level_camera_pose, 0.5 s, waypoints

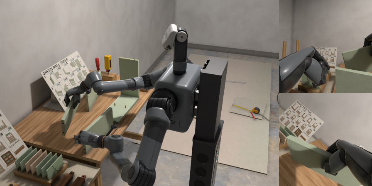R -405 913 1506, -21 98 -5, -97 -21 12, 11, tips 17 32 123, 25 59 124, 6 59 124, -14 60 120. L -323 957 1264, -62 54 57, 77 57 29, 0, tips 23 -44 81, 23 -47 124, 6 -44 75, -13 -40 67. Base. Camera 1092, -1 48 88, 100 1 0
R399728626479598495403479512011t500500500i500500500m500500500r500500500 L419739566438554557577557529000t500500500i500500500m500500500r500500500 B500500500

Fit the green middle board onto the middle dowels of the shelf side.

R402721633457586527412466466000t509550467i497466480m500481490r501492497 Li499500500r500500499
